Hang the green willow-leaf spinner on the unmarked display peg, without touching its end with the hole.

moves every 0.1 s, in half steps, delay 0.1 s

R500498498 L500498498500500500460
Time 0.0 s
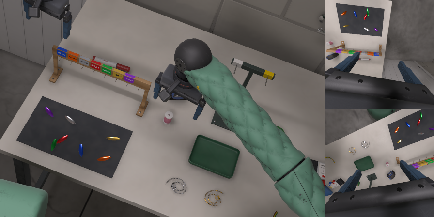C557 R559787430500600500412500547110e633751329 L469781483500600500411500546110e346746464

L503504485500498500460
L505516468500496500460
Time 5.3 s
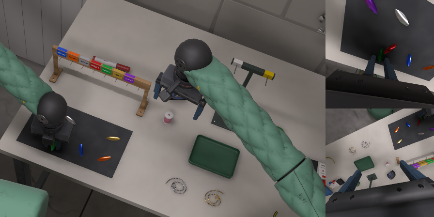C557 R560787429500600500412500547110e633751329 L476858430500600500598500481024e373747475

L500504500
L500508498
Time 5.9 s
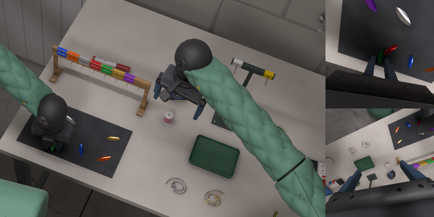C557 R560787430500600500411500547110e633751329 L476861430500600500598500481024e374749476

hold
hold
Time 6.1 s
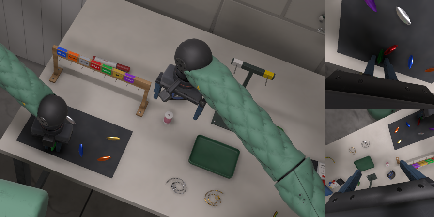C557 R560787429500600500412500547110e633751329 L476861430500600500598500481024e374749476

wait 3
L500500498500500500497
hold
hold
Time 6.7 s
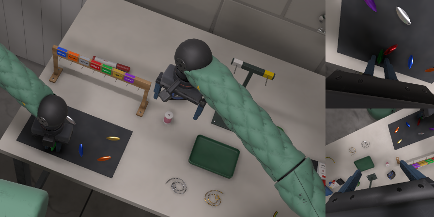C557 R560787429500600500412500547110e633751329 L476861430500600500598500481021e374749476

L498500498500500500497
hold
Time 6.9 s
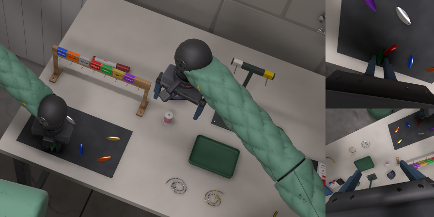C557 R560787429500600500412500547110e633751329 L476861430500600500598500481018e374749476

L498500498500500500497
hold
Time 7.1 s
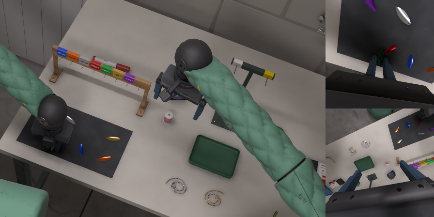C557 R560787429500600500412500547110e633751329 L476861430500600500598500481015e374749476

L498500498500500500497
hold
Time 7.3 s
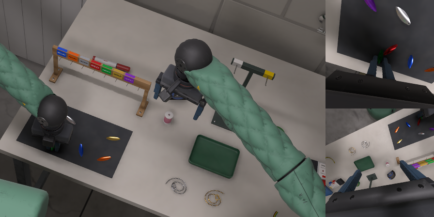C557 R560787429500600500411500547110e633751329 L476861430500600500598500481012e374749476

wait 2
L498500498500500500512
hold
